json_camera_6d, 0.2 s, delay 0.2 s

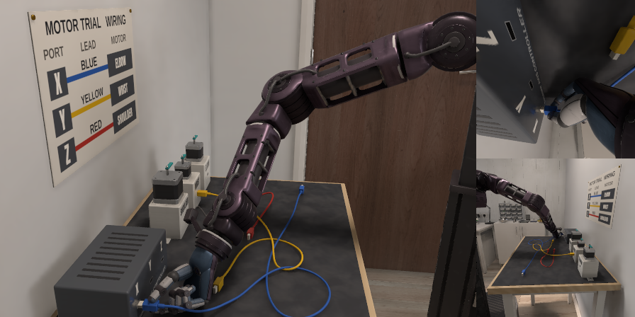R -132 230 709, -77 27 -58, 17 96 22, 0, tips 10 31 104, 14 49 105, 6 37 54, -8 33 49, -17 32 45. Base. Camera 497, 1 -94 -34
{"arm": {"position": [-0.132, 0.230, 0.709], "rotation": [-0.615, -0.070, 0.785, 0.168, 0.962, 0.217], "gripper": 0.000, "thumb": [0.010, 0.031, 0.104], "index": [0.014, 0.049, 0.105], "middle": [0.006, 0.037, 0.054], "ring": [-0.008, 0.033, 0.049], "little": [-0.017, 0.032, 0.045]}, "base": [0.000, 0.000, 0.000]}

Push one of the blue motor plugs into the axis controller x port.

{"arm": {"position": [-0.138, 0.230, 0.711], "rotation": [-0.605, -0.042, 0.795, 0.182, 0.965, 0.189], "gripper": 0.000, "thumb": [0.016, 0.056, 0.092], "index": [0.018, 0.024, 0.092], "middle": [0.006, 0.037, 0.055], "ring": [-0.008, 0.034, 0.049], "little": [-0.017, 0.032, 0.046]}, "base": [0.000, 0.000, 0.000]}
